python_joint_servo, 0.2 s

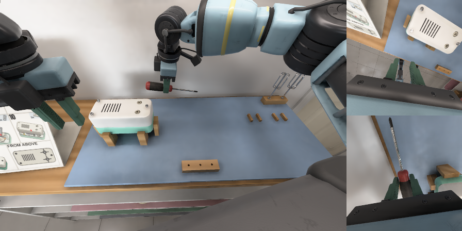R joints 134 22 -104 79 -78 77 -22, 607 -103 123, 16 8 -98, -96 24 -14, 29. L joints 153 38 -104 112 -60 87 69, 421 146 211, 0 -2 -100, -3 -100 2, 30. Torso joints 405. Base. Head -15 48. Camera 191 -20 428, 65 -17 -74, -26 -97 0
right.servo_j([2.331, 0.388, -1.815, 1.378, -1.367, 1.343, -0.378])
right.gripper.move(0.029)
left.servo_j([2.665, 0.656, -1.811, 1.963, -1.051, 1.519, 1.203])
left.gripper.move(0.030)
torso.move(0.405)
base.move(0.000, 0.000, 0.000)
head.move(-0.260, 0.838)

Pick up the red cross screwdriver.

right.servo_j([2.348, 0.517, -1.702, 1.555, -1.258, 1.317, -0.378])
right.gripper.move(0.020)
left.servo_j([2.643, 0.679, -1.752, 1.934, -1.005, 1.451, 1.192])
left.gripper.move(0.054)
